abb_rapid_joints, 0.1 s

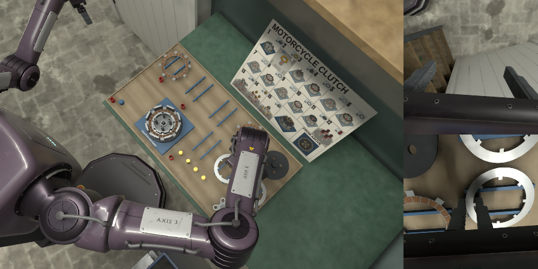R joints 92 64 -125 88 -56 2 34, 450 -415 26, 0 0 -100, -98 18 0, 15. L joints 25 12 8 86 18 -113 -59, 545 369 127, 0 1 -100, 50 87 1, 110. Torso joints 834. Base. Camera 221 -412 1056, 21 15 -97, 60 -80 1
T_ROB_R: MoveAbsJ [91.6,64.3,-124.6,88.1,-56.4,1.7,34.3], vmax, fine, tool0;
T_ROB_R: g_MoveTo 15.1;
T_ROB_L: MoveAbsJ [25.3,12.0,7.7,85.6,18.2,-113.3,-59.0], vmax, fine, tool0;
T_ROB_L: g_MoveTo 110.0;
Set_torso [833.6];
Set_base [0.0,0.0,0.0];

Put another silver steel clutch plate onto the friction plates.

T_ROB_R: MoveAbsJ [92.7,65.0,-124.2,89.1,-57.7,1.6,34.5], vmax, fine, tool0;
T_ROB_R: g_MoveTo 0.5;
T_ROB_L: MoveAbsJ [25.2,12.0,7.7,85.7,18.2,-113.3,-59.0], vmax, fine, tool0;
Set_base [0.2,-0.1,0.0];
